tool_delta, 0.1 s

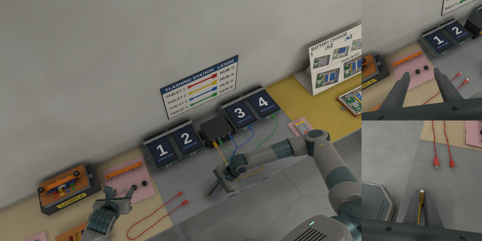R -7 1362 409, -57 77 -31, -47 0 88, 11. L -360 1067 346, -3 78 63, 100 0 5, 60. Base. Camera 2179, -10 84 53, 99 11 0

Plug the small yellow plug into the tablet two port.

R513508483497500504489 L500500500 B500500500
